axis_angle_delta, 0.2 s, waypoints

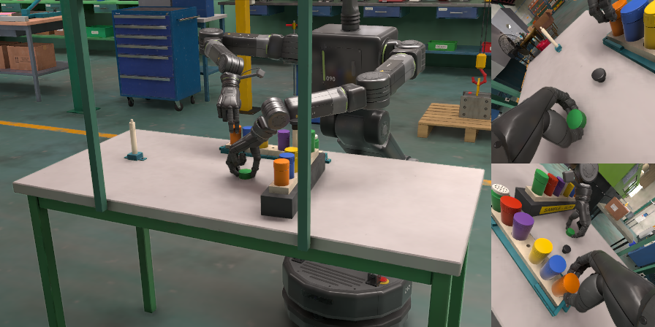R 427 -226 84, 2 1 -100, 85 53 2, 30, tips 13 21 124, 24 67 125, 6 66 124, -10 43 56, -22 42 51. L 610 -53 16, 0 0 -100, -21 98 0, 31, tips 15 -23 124, 23 -70 125, 6 -69 125, -10 -42 56, -22 -42 51. Base. Camera 1934 920 632, -76 -56 -34, -58 81 -3

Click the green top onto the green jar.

right position: -0.2 -0.2 -1.0; rotation: -0.34 0.94 -0.07 0.8; gripper: 1.5; thumb: 0.4 2.9 -0.9; index: -0.2 -1.5 -0.5; middle: 0.0 -1.2 -0.5; ring: 0.0 0.0 0.0; little: 0.1 -0.1 0.1
left position: 0.1 0.0 0.0; rotation: 0.40 0.87 0.28 0.1; gripper: 1.7; thumb: 0.4 -3.0 -1.0; index: -0.2 1.6 -0.5; middle: -0.1 1.3 -0.5; ring: -0.1 -0.2 -0.1; little: 0.1 0.1 0.1
base: 0.0 0.0 0.0
